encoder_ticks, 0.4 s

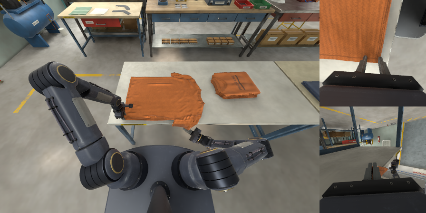R joints 74 93 15 84 -133 -64 0, 363 -205 720, 57 82 0, -82 57 0, 3. L joints 15 48 -1 109 -47 25 -62, 424 278 817, 0 0 -100, -100 -1 0, 33. Torso joints 579. Base. Head 0 58. Camera 42 -1 1579, 53 0 -85, 0 -100 0
2886,3109,2214,3007,540,1318,2050,3,2220,2589,2035,3283,1515,2336,1340,33,579,0,0,2048,2049,2707

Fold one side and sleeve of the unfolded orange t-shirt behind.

2886,3109,2214,3006,540,1319,2050,0,2219,2598,2030,3280,1511,2329,1343,33,579,0,0,2048,2047,2707
